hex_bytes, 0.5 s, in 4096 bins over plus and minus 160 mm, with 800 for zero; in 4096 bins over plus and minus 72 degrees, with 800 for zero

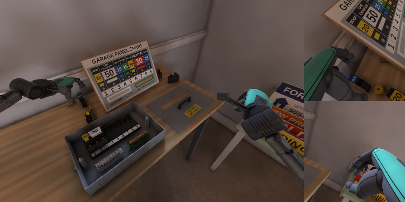R 334 349 361, 14 83 54, 62 -50 60, 20, tips 15 29 124, 24 64 125, 6 65 126, -10 40 66, -21 39 60. L -350 410 487, 8 95 30, -12 31 -94, 76, tips 15 -1 124, 24 -92 125, 7 -92 126, -10 -40 66, -21 -39 60. Base. Camera 533, 0 68 73, 100 -1 0

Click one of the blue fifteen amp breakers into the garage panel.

800800800800800800CA780080080080080080080080080080080080080080080064060E8F471383F42935E800800800800800800800800800800800800800800800800800800
